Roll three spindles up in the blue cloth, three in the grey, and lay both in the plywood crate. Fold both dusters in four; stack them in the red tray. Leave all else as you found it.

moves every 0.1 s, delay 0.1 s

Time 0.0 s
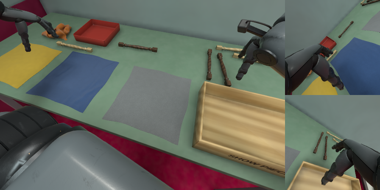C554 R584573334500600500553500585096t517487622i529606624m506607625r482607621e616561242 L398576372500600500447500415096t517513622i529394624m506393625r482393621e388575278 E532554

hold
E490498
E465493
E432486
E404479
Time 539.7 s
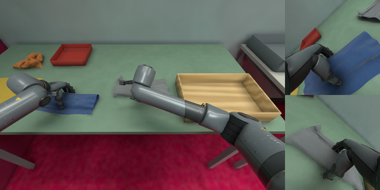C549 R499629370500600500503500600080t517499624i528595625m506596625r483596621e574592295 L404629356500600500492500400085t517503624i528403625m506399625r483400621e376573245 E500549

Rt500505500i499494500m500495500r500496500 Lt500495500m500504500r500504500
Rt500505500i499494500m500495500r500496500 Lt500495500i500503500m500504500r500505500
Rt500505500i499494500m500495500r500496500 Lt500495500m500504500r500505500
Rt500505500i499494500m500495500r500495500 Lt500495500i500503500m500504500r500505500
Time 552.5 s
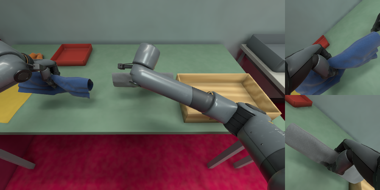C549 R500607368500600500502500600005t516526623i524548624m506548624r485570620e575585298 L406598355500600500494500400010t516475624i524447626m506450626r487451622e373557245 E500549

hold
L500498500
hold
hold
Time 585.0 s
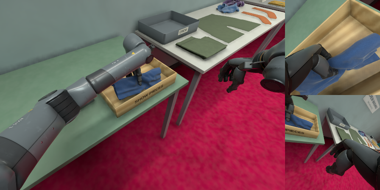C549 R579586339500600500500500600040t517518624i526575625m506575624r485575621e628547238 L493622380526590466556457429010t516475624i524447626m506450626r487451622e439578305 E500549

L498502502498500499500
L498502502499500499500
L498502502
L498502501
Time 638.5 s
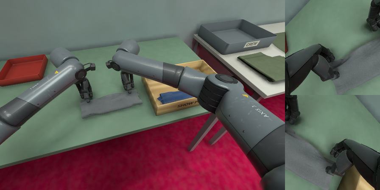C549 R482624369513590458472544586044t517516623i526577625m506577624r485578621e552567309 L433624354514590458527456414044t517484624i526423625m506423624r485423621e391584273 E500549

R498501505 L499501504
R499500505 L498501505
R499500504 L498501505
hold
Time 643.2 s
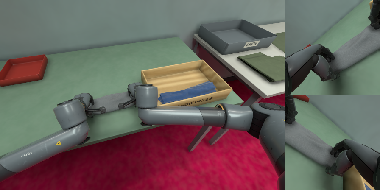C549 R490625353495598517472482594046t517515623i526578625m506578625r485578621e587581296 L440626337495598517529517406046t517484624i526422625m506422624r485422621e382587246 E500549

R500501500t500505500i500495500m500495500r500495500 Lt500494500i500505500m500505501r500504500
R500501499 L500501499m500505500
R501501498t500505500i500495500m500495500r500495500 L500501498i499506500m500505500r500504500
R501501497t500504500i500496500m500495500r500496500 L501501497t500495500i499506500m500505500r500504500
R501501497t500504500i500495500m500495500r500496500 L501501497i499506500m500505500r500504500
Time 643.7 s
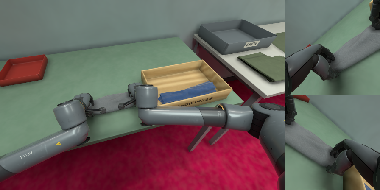C549 R490625352495598517472482594037t517520623i526573625m506574625r485574621e587581296 L441626337495598517529518406037t517480624i526427625m506425625r485426621e382587245 E500549

R501501497t500504500i500496500m500495500r500496500 L501501497t500496500i499507500m500505500r500504500
R501501497t500504500i500495500m500495500r500496500 L500501497t500495500i499507500m500505500r500504500
R501501497t500504500i500495500m500495500r500496500 L500501497t500495500i499508499m500505500r500504500
R501501497t500504500i500495500m500495500r500496500 L501501497t500495500i499509499m500505500r500504500
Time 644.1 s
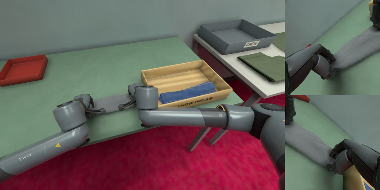C549 R490625351495598517472482594027t517524624i525567625m506569625r485569621e588581295 L441625336495598517529518406027t517475624i525432626m506431625r485431621e381587244 E500549

R501501498t500504500i500495500m500495500r500496500 L501501497t500495500i499508499m500505500r500504500
R501501498t500504500i500495500m500495500r500496500 L501500497t500495500i499506500m500505500r500504500
R501501497t500504500i500495500m500495500r500496500 L500501497t500494500i499506500m500505500r500504500
R501501497t500505500i500495500m500495500r500496500 L500501497t500494500i499507500m500505500r500504500
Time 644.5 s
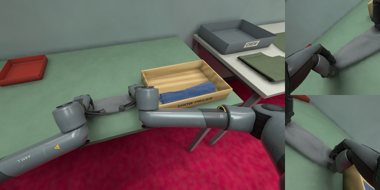C549 R490625350495598517472482594017t517529624i525561625m506564625r486564621e588581295 L441625335495598517529518406014t517469624i525440625m506437625r486436621e381587244 E500549

R501501497t500506500i499495500m500497500r500496500 L501501497t500494500i499508499m500505500r500504500
R501501498t500507500i499494500m500499499r500496500 L501501497t500500499i499509499m500505500r500504500
R501503498t500506499i500499499r500496500 L500502498i499507499m500505500r500504500
R502503498t500506500i500502500r500496500 L500502498t500496499i500502499m500501500r501506500
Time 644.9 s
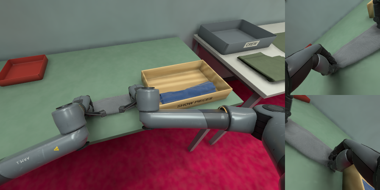C549 R491624349494598517472482594007t517534624i524555625m506561624r486559621e589581295 L442625334495598517529518406002t517464624i524448625m506443625r486441621e381587244 E500549

R501501498t500504500r500496500 L500501498t501490498i500502498m500500499r501509500
R500501499t501503499i500496500m500499500r500496500 Li500501499
Rt501507497i499492498m500497499r500496500 L500500500t501488497i500502499m500502499r500505500
Rm500496499
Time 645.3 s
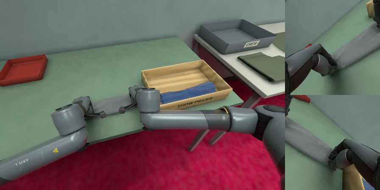C549 R491624348495598517472483594004t517539624i524556625m506562624r487554621e589582294 L442625332495599517529517406000t516464624i524451624m506445624r487450621e381587243 E500549

R500500501t501506498i500495498 L500501501t502487497i500503499
Rt501506498i500495498 Lt503487496i500504498m500501500r500501500
Rt501507498 Lt503487496m500502500
R500500500 L500501500t503487496i500506498
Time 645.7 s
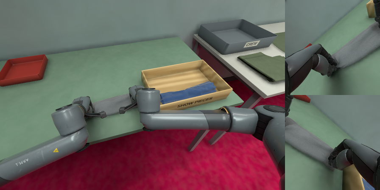C549 R491624347495599516472483594000t517541623i524552624m506558623r487551621e589582294 L442625332495599516529517406000t515462624i524451624m506446623r487452621e381587242 E500549

L500501500
Ri500494498
Rm500499500 Lt503487496
hold
Rr500499500
Rt501507497
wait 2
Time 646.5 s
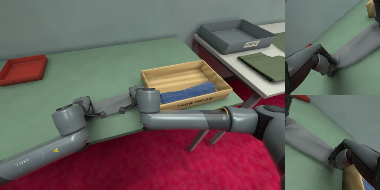C549 R491624347495599516472483594000t516542622i524552624m506557623r487550621e589582294 L442625332495599517529517406000t515462624i524450625m506447623r487452621e381587243 E500549

Rt501504499i500496499
Rt501503499m500501500
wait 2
Rt501503500i500497499r500501500 Lr500499500
Rt501496500i500505500m500506501r499508501 Lt502497498i500497500m500494501r499491501
Rt501483501i501516501m500514501r498517501 L500500500t502513500i502482501m500482501r498481502
Rt500476501i502524501m500516501r498520500 Lt502522500i503474500m500478501r497471501
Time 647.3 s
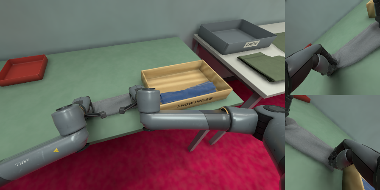C549 R491624347495599516472483594002t517539623i524554624m506561624r487555621e589582294 L442625332495599516529517406000t515462623i524448625m506444624r487447621e381587243 E500549

R500500500t500477500i502519500m500514500r498520499 Lt501522500i502475498m500485500r498480500
Rt500482499i501512499 Lt500513500i502484498m500490500r499490498
Rt500494500 Li501495499r500496499
Rt500500501r500502500
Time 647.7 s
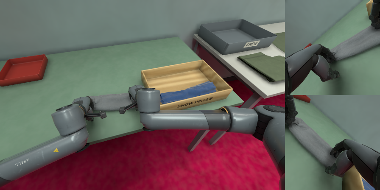C549 R491624347495599516472483594047t517513623i526576625m506578624r485577621e589582294 L442625332495599516529517406045t517484624i526421624m506424624r485424621e381587242 E500549

hold
Rt500502500 Li500501501
hold
R500499500 L500499500
R500498500 L500497499
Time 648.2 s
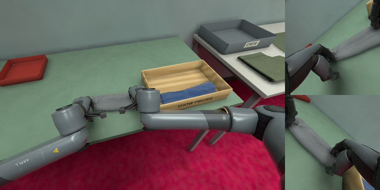C549 R491624347495599516472483594046t517515624i526578625m506578624r485578621e589582294 L442625332495599516529517406046t517485624i526422625m506422624r485422621e381587242 E500549

R500497500 L500497499
R500497499500499500500 L500497500500501501500
R500497500 L500497500
R500498501501500500500 L500498500501500500500
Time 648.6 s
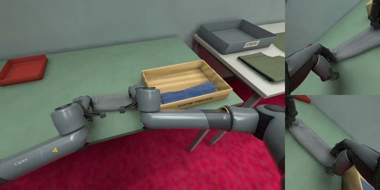C549 R491623347495599516471483594046t517515624i526578625m506578624r485578621e590581294 L442624332494598517528517406046t517485624i526422625m506422624r485422621e381586243 E500549

R500499502 L500499501
R499499502 L500499502
R499499503501500500500 L499499503501500500500
R499500503 L499500504
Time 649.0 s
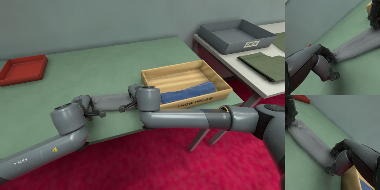C549 R491622348495598517471482594046t517515624i526578625m506578624r485578621e589581294 L442623333495598518529518406046t517485624i526422625m506422625r485422621e381586243 E500549

R499501503501500500500 L499500503501500501500
R499500503 L499500503
R499500503501500501500 L499500503501500500500
R499500504 L499500504501500500500
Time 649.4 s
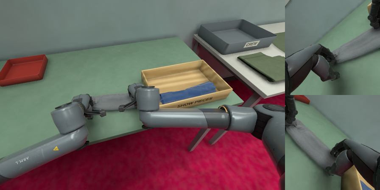C549 R491623350495598519471480594046t517515624i526578625m506578624r485578621e589581295 L441623334494598519528520406046t517485624i526422625m506422625r485422621e381587243 E500549

R499500504501500500500 L499500503501500500500
R499500503502500500500 L499500503501500500500
R499501503 L499501503
R500501503 L500501503501500501500
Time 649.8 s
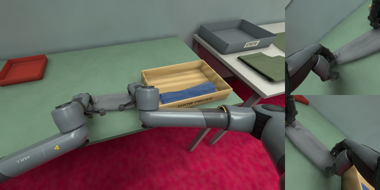C549 R490623351494598521472478593046t517515624i526578625m506578624r485578621e588582295 L441623336494598520528521407046t517485624i526422625m506422625r485422621e381587243 E500549

R500501503 L500502502
R500502502501500500500t500501500 L499502502501500500500
R499503501 L499503501
R500504500 L500503500
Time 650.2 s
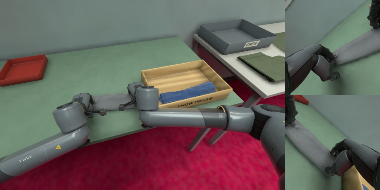C549 R490623352494597522472478593046t517515624i526578624m506578624r485578621e588582295 L440624337493597522528523407046t517485624i526422625m506422624r485422621e381587244 E500549

R500503500 L500502500
L500501500
L500501500
R500500500
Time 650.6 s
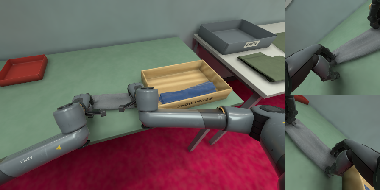C549 R490624352494597522472478593046t517516624i526578624m506578624r485578621e588582294 L440625337493597522528523407046t517485624i526422625m506422625r485422621e382588243 E500549

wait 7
L500498500
L500496500
L500496500
L500496500
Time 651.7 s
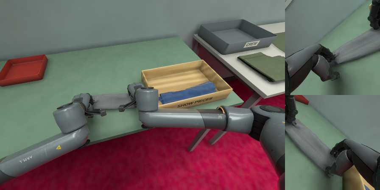C549 R490624352494597522472477593046t517516624i526578624m506578624r485578621e588582295 L441624337493597522528523407046t517485624i526422625m506422625r485422621e382588244 E500549

L500496500
L500496500
L500496500
L500496500
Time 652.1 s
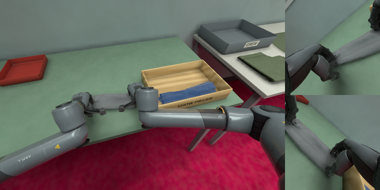C549 R490624352494597522472477593046t517516624i526578624m506578624r485578621e588582295 L440622337493597522528523407046t517485624i526422625m506422625r485422621e381587244 E500549

hold
hold
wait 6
L500499500
L500498500
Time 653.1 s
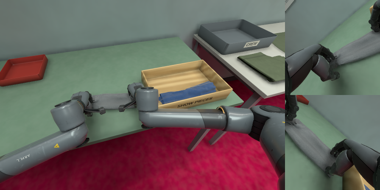C549 R490624352494597522472477593046t517516624i526578624m506578624r485578621e588582294 L440622337493597522528523407046t517485624i526422625m506422625r485422621e381587244 E500549

L500496501
L500495501
L500495501
L500495501
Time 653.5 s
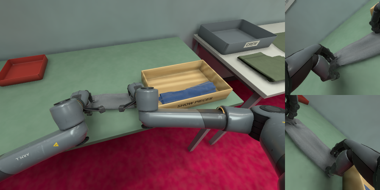C549 R490624352494597522472477593046t517516624i526578624m506578624r485578621e588582294 L440620337493597522528523407046t517485624i526422625m506422625r485422621e381587244 E500549

L500495501
L500495501
L500496501e498495503
Le498496502
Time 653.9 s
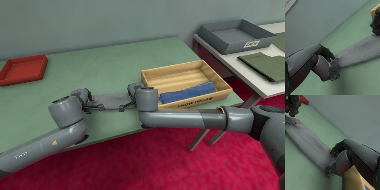C549 R490624352494597522472477593046t517516624i526578624m506578624r485578621e588582294 L440618338493597522528523407046t517485624i526422625m506422625r485422621e381586245 E500549

L500499500
hold
hold
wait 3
R500499500 L499499501499500500500
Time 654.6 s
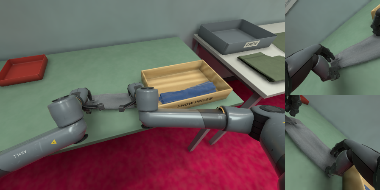C549 R490624352494597522472477593046t517516624i526578624m506578624r485578621e588582294 L440617338493597522528523407046t517485624i526422625m506422625r485422621e381585246 E500549

R500497500499500500500 L498498502498500500500
R500493501497500500500 L496495505497500499500
R500489502495500499500 L494493507495501498500
R499487502494501498500 L492491508493501498500
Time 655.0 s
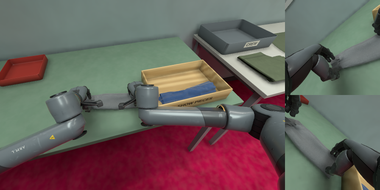C549 R490622353494598519472480594046t517516624i526578624m506578624r485578621e587582295 L439616339494598518528519406046t517485624i526422625m506422625r485422621e380584247 E500549

R499486503494501498500e495487509 L491490509492501498500
R498486507492501498500 L490490511491501497500
R498487510490501497500 L489492513490500497500
R497489513488500497500 L487493515488500497500
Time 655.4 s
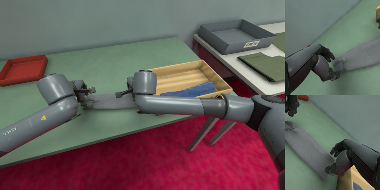C549 R489617355498600508473492596046t517516624i526578624m506578624r485578621e585576299 L435612343498600505527505404046t517485624i526422625m506422625r485422621e380581251 E500549

R496489517487500496500 L486493516487500496500
R495490518485500496500 L485494517487500496500
R495491518485500496500 L484495517487500496500
R495492517487500496500 L486495516488500496500
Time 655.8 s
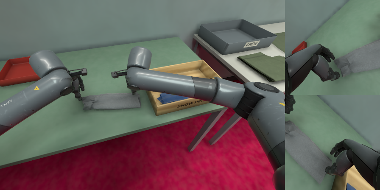C549 R488612361503599486473514595046t517516624i526578624m506578624r485578621e577570305 L429610350504599485527485405046t517485624i526422625m506422625r485422621e381579259 E500549

R496493515489500496500 L488496514489500497500
R497494510492500498500 L492497509492501498500
R498496506495500499500 L495498505496501499500
hold
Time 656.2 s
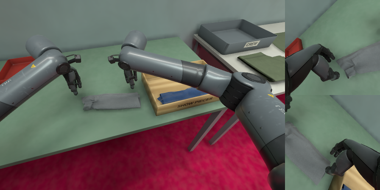C549 R486610366508595471474530592046t517516624i526578624m506578624r485578621e567565308 L424608354508595471525470408046t517485624i526422625m506422625r485422621e384577267 E500549

hold
hold
hold
R501501499502500500500 L501501499
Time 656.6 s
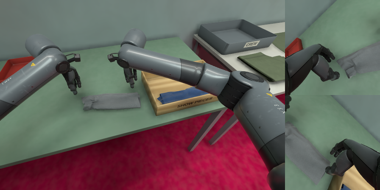C549 R486609366508595470474531592046t517516624i526578624m506578624r485578621e566565309 L424608355508595471526469408046t517485624i526422625m506422625r485422621e384577268 E500549

R501502496504501501500 L502502498502500500500
R503504493507503501500 L505503495504501501500
R504506489510504501500 L507505492506503502500
R504507486513505502500e521507493 L509507490508504502500
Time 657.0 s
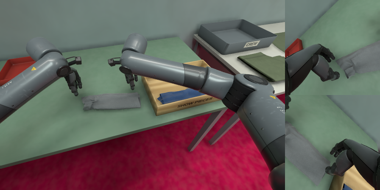C549 R487610364506597478476523594046t517516624i526578624m506578624r485578621e569566308 L425609353507596474525473407046t517485624i526422625m506422625r485422621e383577266 E500549

R505508485514505503500 L509508490508503501500
R505509484514505503500 L509508490508503501500
R504509484515505503500 L509508489509504502500
R504509485514505502500 L509509489509504502500
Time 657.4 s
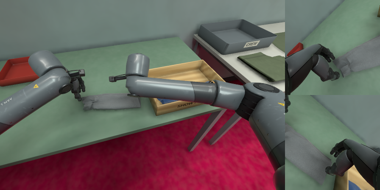C549 R489614359501600499483501599046t517516624i526578624m506578624r485578621e578570304 L429613349503599486520486403046t517485624i526422625m506422625r485422621e381579259 E500549

R503509486513505502500 L509510490508503501500e496501485
R503510489511504502500 L508510492506503501500
R503511491509503501500 L506511494504502501500
R502512494506502501500 L503512496503501500500
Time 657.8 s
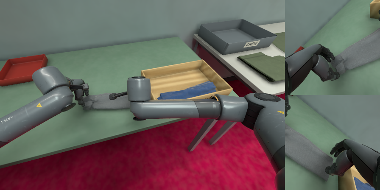C549 R490618354499598518490482598046t517516624i526578624m506578624r485578621e582576300 L433617346501600497515497401046t517485624i526422625m506422625r485422621e379580252 E500549

R500512496 L502512498502501500500
R500511499 L501511499
R500510500500500500500 L500510500
R500507500e499500500 L500508500
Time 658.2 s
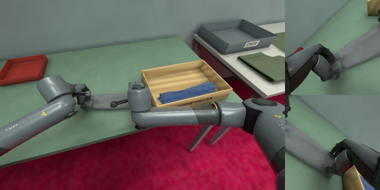C549 R490623353498598522491478597046t517516624i526578624m506578624r485578621e583580299 L434622345500600500514500401046t517485624i526422625m506422625r485422621e380582249 E500549

R500504500 L500504500
hold
L500501500
hold
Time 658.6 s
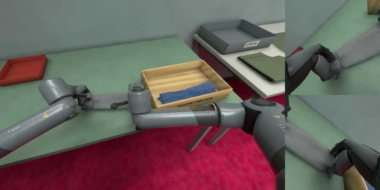C549 R490624353498597522491478597046t517516624i526578624m506578624r485578621e582580298 L433624345500600500514500401046t517485624i526422625m506422625r485422621e380582249 E500549

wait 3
R500501500
R500502500
R500503500
R500503500
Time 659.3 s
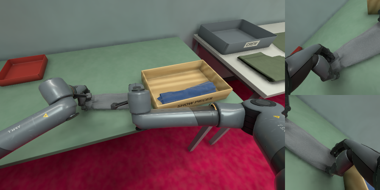C549 R490625353498597522491478597046t517516624i526578624m506578624r485578621e582580298 L433624345500600500514500401046t517485624i526422625m506422625r485422621e380583249 E500549

hold
hold
hold
Rt500499500
hold
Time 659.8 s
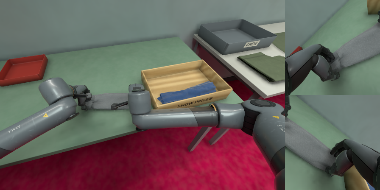C549 R490625353498597522491478597046t517515623i526578624m506578624r485578621e582581298 L433624345500600500514500401046t517485624i526422625m506422625r485422621e380583249 E500549

hold
hold
R500501500
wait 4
Lt500497500i500503500m500502500r500503500
Ri500500501m500499501 Lt500495500i499506500m500505500r500505500
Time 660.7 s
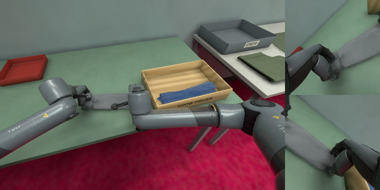C549 R490626353498597522491478597046t517515623i526578624m506578624r485578621e582581298 L433624345500600500514500401046t517485624i526422625m506422625r485422621e380583249 E500549

Rt500501501 L500500499t500495500i499506500r500506500
R500500500t500501500 Lt500495500i499506500m500505500r501506500
Lt500496500i499507500m500505500r501506500
Lt500496500i499507500m500505500r501506500
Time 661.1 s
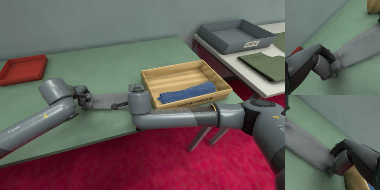C549 R490625353498597522491477597046t517516624i526578625m506578625r485578621e582581298 L433624345500600500514500401034t517479624i526430625m506428625r485429621e380583249 E500549

Lt500496500i499507500m500505500r501506500
Ri500500499 Lt500495500i499507499m500505500r501506500
Rm500500499 Lt500495500i499507499m500505500r501506500
Lt500495500i499506500m500505500r501506499
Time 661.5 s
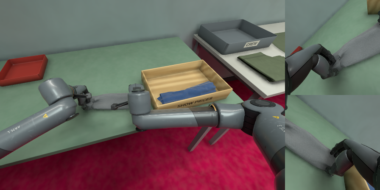C549 R490625353498597522491477597045t517516624i526578625m506578625r485578621e582581298 L433624345500600500514500401021t517474624i525439625m506434625r486437621e380583249 E500549

R500500500 Lt500495500i500505500m500505500r501506499
Rt500499500 Lt500494500i499505500m500505500r501506500
Lt500494500i499506500m500505500
Lt500494500i499506500m500505500r500505500
